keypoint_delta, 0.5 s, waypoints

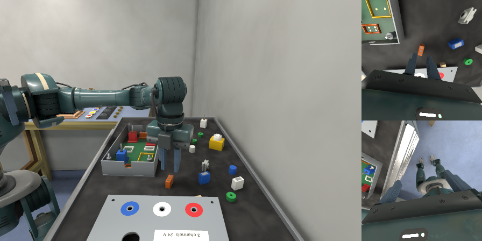R -396 156 331, 0 100 0, -68 0 -73, 110. L -19 304 430, 1 100 0, 96 -1 -27, 25. Base. Camera 1457, 1 37 93, 100 -3 0

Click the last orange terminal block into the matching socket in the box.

R500500500 L501545506497501500497500500
